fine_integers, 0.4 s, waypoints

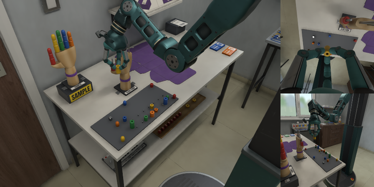R 516 93 253, 0 0 -100, -27 -96 0, 15, tips 0 -16 151, 13 8 151, -14 8 151. Base. Camera -147 542 790, 57 -49 -66, -66 -75 -1
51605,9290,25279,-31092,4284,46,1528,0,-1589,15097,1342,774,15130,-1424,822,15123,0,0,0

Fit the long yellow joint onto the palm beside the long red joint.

61578,2263,34361,-30918,5546,-98,35,0,-631,14594,-38,-56,14300,17,-44,14277,0,0,-1
